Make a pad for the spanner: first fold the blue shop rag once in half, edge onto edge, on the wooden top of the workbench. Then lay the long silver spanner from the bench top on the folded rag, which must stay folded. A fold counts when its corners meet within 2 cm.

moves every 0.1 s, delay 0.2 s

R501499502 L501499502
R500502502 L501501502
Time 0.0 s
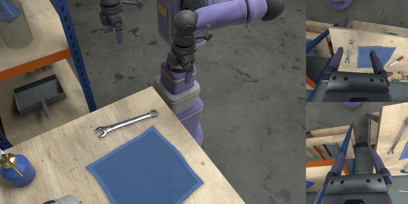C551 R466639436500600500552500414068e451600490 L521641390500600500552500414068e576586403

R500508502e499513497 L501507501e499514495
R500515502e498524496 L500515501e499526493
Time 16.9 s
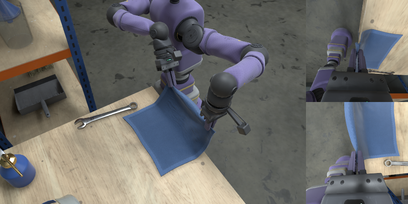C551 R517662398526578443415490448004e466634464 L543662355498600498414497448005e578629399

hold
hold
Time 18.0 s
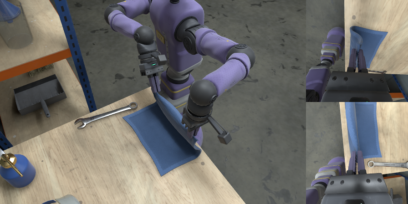C551 R501662389521576439416482448003e463636466 L527662346497600498415496447005e563623392

R477524488497501504500 L476525487498500502500
R484527492497500503500 L483527492
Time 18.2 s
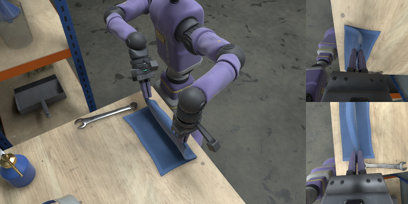C551 R494665385519575437418478448003e462639466 L520665342496600498415496447005e555622390

R490527495498500502500 L489526496
R495522499 L495521499
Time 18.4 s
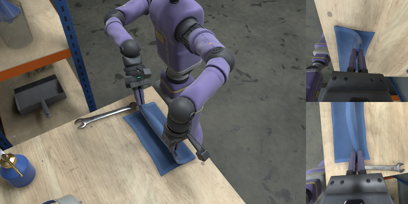C551 R488670381517574435418475449003e462642465 L514671339495600497415495447005e548624388

R499515501 L499515501
R500507502 L501508502
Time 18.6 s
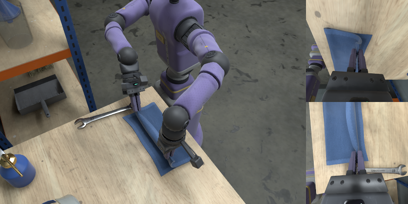C551 R486677380516574434418473449003e462646465 L512677337495600497415494447005e546626386

hold
hold
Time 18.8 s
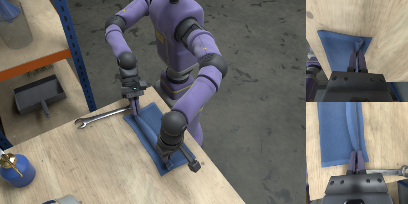C551 R485680379516574434418472449003e462648465 L511681337495600497415494447005e545627386

hold
hold
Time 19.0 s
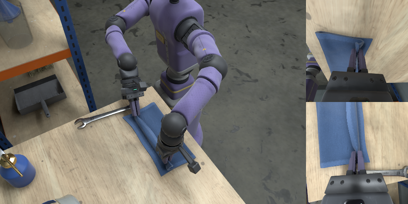C551 R485681379516574434418473449003e463648465 L511681337494600496415493447005e545628386

L501498504
L501498505
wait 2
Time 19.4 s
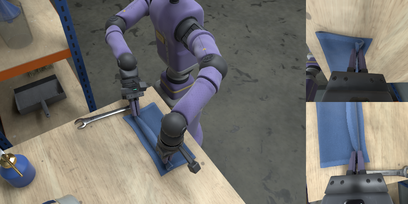C551 R485681379516574434418473449003e463648465 L511681337494600496415493447005e545628386

R498496501500500500527 L499496502500500500525
R496493500 L497492500
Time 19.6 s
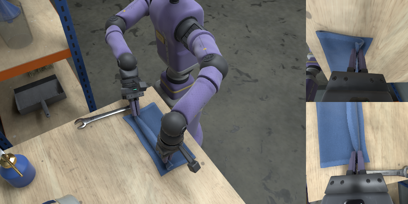C551 R485681379516574434418473449003e463648465 L511681337495600496415493448005e545627386

R496491500 L496490500
R497489500 L497489502500500501521
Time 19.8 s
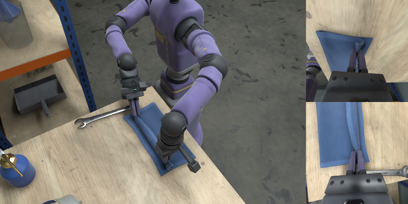C551 R485681379516574434418473449003e463648465 L511681337494600496415493447005e545627386

R501481504 L499481506
R504473511501500501500 L499472511499497501500
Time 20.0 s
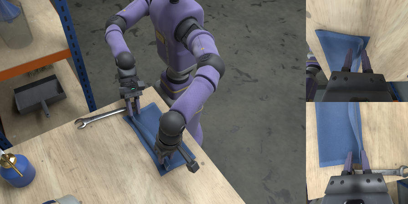C551 R484679378516574434418473449027e463647465 L509679336495600497415494448029e543627386

R505470525507500502500 L491472520499487503500
R505472539514500504500 L480478528500478506500
